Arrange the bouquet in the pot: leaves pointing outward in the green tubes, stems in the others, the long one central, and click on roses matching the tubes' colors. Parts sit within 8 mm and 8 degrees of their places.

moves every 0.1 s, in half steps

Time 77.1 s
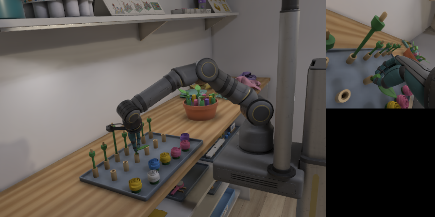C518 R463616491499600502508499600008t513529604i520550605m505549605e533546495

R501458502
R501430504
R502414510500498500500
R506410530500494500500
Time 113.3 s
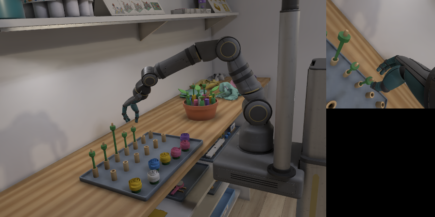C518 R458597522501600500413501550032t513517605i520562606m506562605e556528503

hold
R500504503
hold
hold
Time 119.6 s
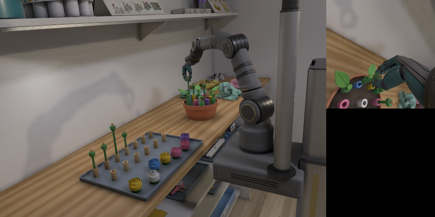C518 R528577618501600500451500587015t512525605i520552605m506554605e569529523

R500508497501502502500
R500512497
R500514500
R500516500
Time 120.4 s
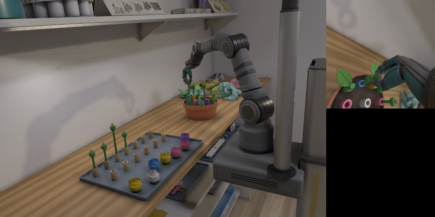C518 R528582618501600501451500587015t512525605i520552605m506554605e569528522

hold
hold
hold
hold
R500508500
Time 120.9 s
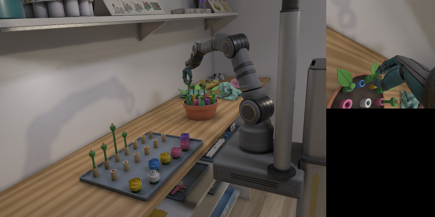C518 R528582618501600501451500587015t512525605i520552605m506554605e569529522

R500516500t502513496i499493498m499495498
R498526501
R498532501
R498532501
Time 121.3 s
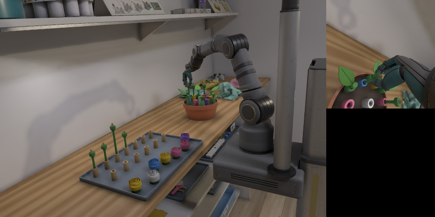C518 R528586618501600501451500587015t513525604i520553605m505554605e569529523

R500528500t502510498i499495499m500496499
R500518500t501503499i500498499m500499499
R500512500t500499500i500501500m500501500
Rt500499500m500501500
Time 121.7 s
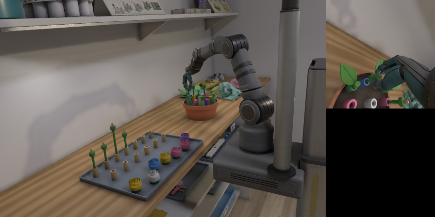C518 R528590618501600501451500587018t513524605i520554606m505555605e568529523

R500500500t500499500i500502500m500502500
R500482500t500498500i500502500m500503500
R500464500t500494500i500506500m500506500
R495452493498498501500i500506500
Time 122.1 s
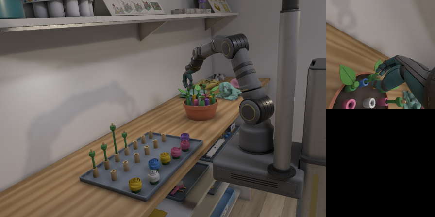C518 R528586618501600501451500587026t513520605i520558606m505559605e569529523

R486452483
R467464457500494500500
R448478429500490500500
R433494405500486500500
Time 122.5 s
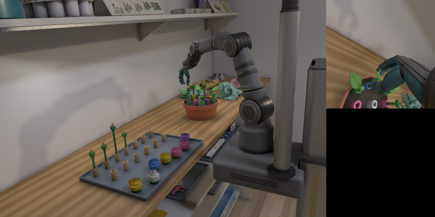C518 R522581609500600501448500585031t513518605i520561606m505561605e570527519

R425504394500484500500
R421510387499484498500
R418512387498482501500
R420514385497482500500
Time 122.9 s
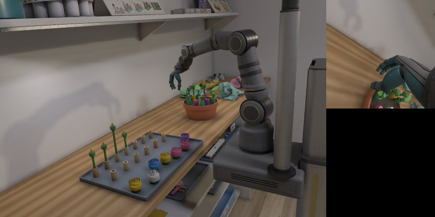C518 R508582590500600501440500580031t513518605i520561606m505561605e573524510

R420514385498482501500
R420514385500484500500
R420514385500484500500
R421514387500484500500
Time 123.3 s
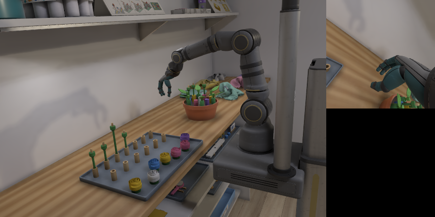C518 R496585573500600501433500574031t513518605i520561606m505561605e574523506

R421514387498482501500
R419512388498482501500
R419512388498482501500
R419514388499484498500
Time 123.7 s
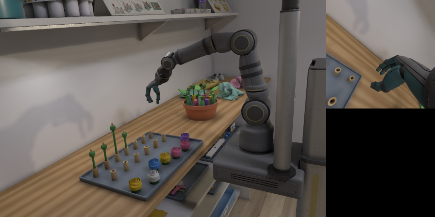C518 R480587551500600500425500566031t513518605i520561606m505561605e572524504

R421514387500484500500
R421514387498484501500
R421514387498482501500
R423512390498484501500
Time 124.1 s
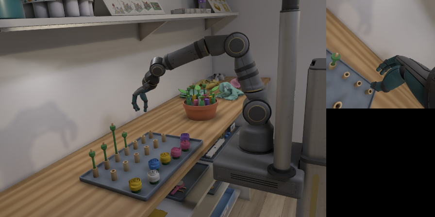C518 R466590531500600500419500558031t513518605i520561606m505561605e565525504

R428512397500484500500
R436512408498486501500
R444512420498488501500
R454514435498490501500
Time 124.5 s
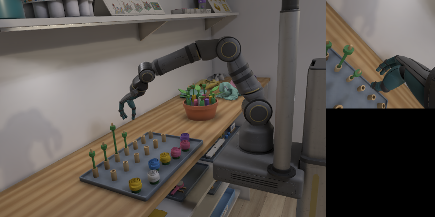C518 R455592515500600500414500551031t513518605i520561606m505561605e556528502

R463514448
R474514467500496500500
R483516480
R493516490
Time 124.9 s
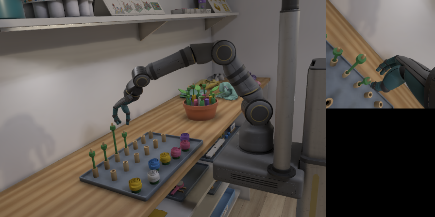C518 R450595509501600500413501549031t513518605i520561606m505561605e551531501

R498514497
R501512502
R501510504
R501508504
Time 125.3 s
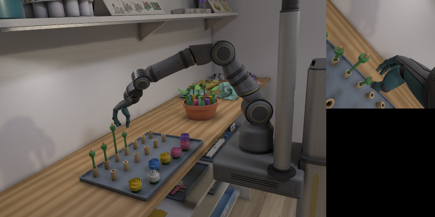C518 R450597509500600500413500549031t513518605i520561606m505561605e550531501

R501506502
R501506502
hold
hold
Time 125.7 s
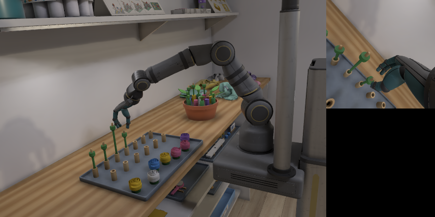C518 R450598509500600500413501549031t513518605i520561606m505561605e550531501

hold
R500512503
R500524503501500502500
R500536503
R501538502
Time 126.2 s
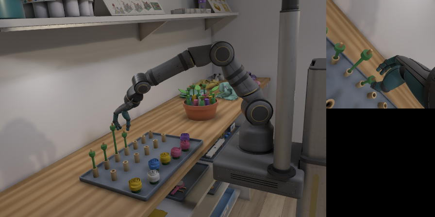C518 R450601509500600500413500549031t513518605i520561606m505561605e549532500

R501534502
R501528502t500505500i500496500m500498500
R501518502t500507500i500494500m500495500
R501510502i500494500
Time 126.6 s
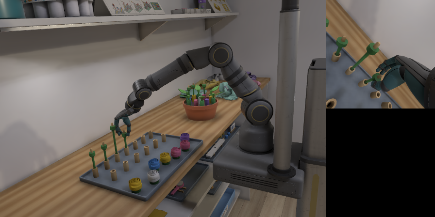C518 R450607509500600500413500549025t513521605i520558606m505559605e548533500

Rt500506500i500494500m500495500
Rt500505500i500494500m500495500
Rt500500499i500497500m500495500
Rt500504499i499497499m500499500
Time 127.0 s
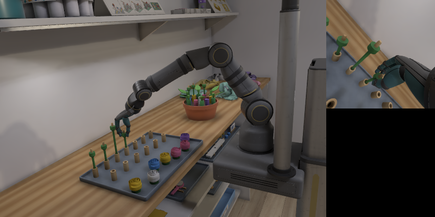C518 R450607509500600500413500549017t513524605i521553606m505554606e548533500

Rt501510497i499496498m500499498
R501496502t501515496i499494498m500497498
R501480502m500495498
R501458502
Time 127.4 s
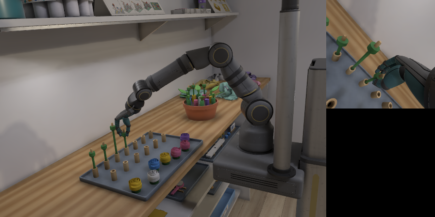C518 R450606509500600500413500549015t512526604i521553606m505555605e548533500

R501432504i498493498
R503414508
R511410526500504500500
R522418548500508500500
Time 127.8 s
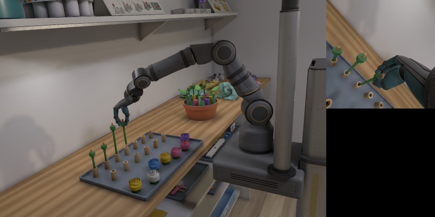C518 R450594510500600500413500550015t512526604i520553606m505555605e552531501

R536432580500512500500
R547446602500514500500
R557458616500516500500
R562468620500518500500
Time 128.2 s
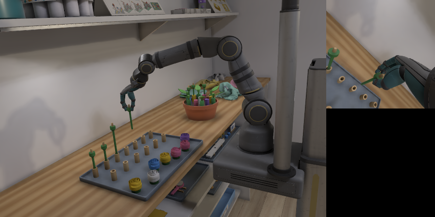C518 R458583525499600500417499556015t512526604i520553606m505555605e559527503

R568476621500518500500
R571482619499518498500
R574484616500518497500
R578484614502518499500
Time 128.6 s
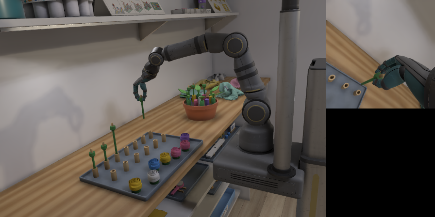C518 R470580545500600500424500565015t512526604i520553606m505555605e566525505

R581484612502518499500
R584484609500518500500
R588482607500518500500
R590482603500518500500t503512497
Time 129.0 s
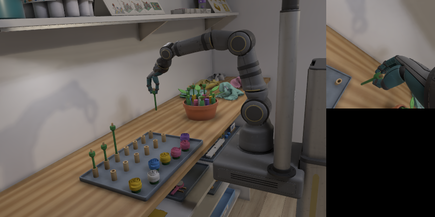C518 R484577564500600500431499573015t512526604i520553606m505555605e571524506

R593482601502518499500
R596484599500518497500
R598484595502518499500
R602484592500518500500
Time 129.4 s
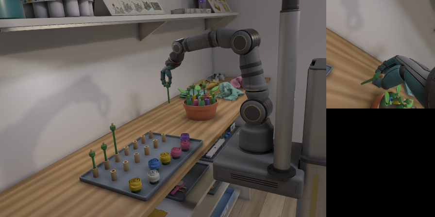C518 R501574581500600501439500580015t513526605i520553606m505555605e575523507

R604484588500518500500
R607484586500518500500
R609484582500518497500
R612484580502518499500
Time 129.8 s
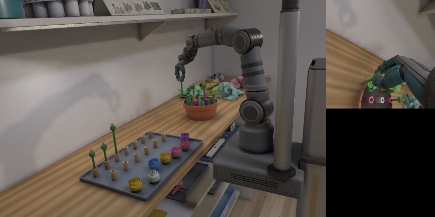C518 R519571596500600501448499586015t513526605i520553606m505555605e577523508

R613484577502518499500t501512496
R615486573500518500500
R612488566500516500500
R607494559500516500500
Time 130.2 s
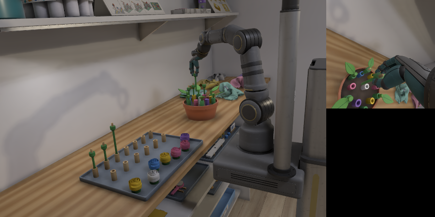C518 R539569608500600501458499591015t513526605i520553606m505555605e577524511

R596504550499514498500
R584510543500512497500
R565522533502510499500
R549526524
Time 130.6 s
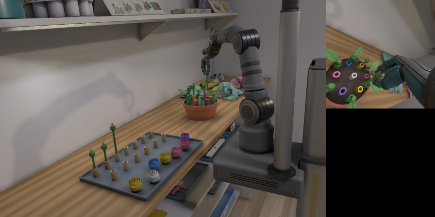C518 R555570616501600501464500593015t513526604i520553606m505555605e577525515

R528528515500504500500
R513526508
R505522504
R501518502
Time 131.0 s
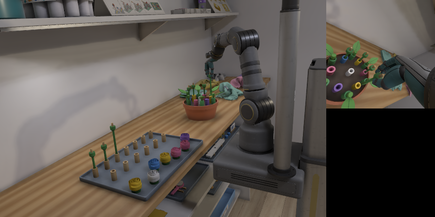C518 R559575618501600501466500594015t513526604i520553606m505555605e577525516

R500514500
R498510501t500512496
R497508500
R498506501
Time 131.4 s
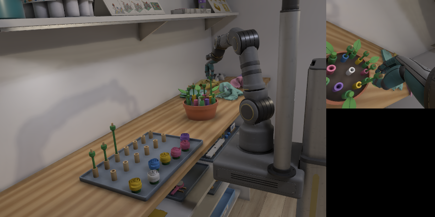C518 R559577618501600501466500594015t512526604i520553606m505555605e577525516

R498506501
R500504500
hold
hold
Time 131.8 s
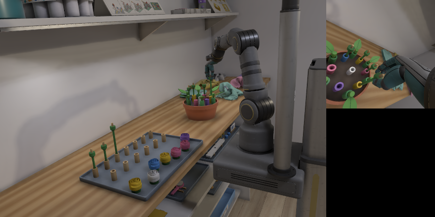C518 R559578618501600501466500594015t512526604i520553606m505555605e577525516

R498500501
hold
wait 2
R500502497502502503500
R501504494503502505500
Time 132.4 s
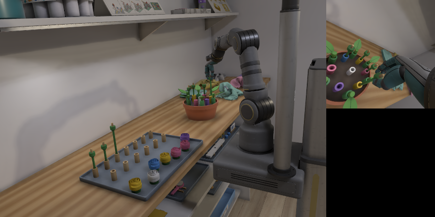C518 R559578618500600501467499594015t512526604i520553606m505555605e577525516

R501508494
R499512496
R497516500
R498516501
